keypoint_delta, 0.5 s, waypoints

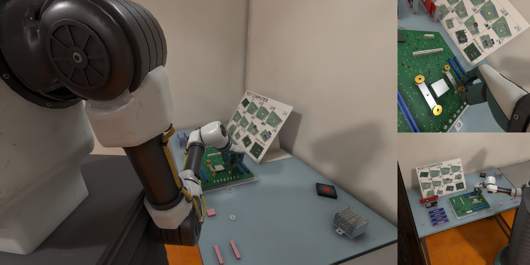R 110 449 650, 2 100 2, 74 -3 68, 8, tips 15 36 125, 24 60 126, 6 59 125, -10 43 56, -22 42 51. Base. Camera 510, -2 41 91, 100 6 0

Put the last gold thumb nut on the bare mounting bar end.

R499503500507499505495500494t502515495i498492497m500493496r500500500l500500500 B500500500
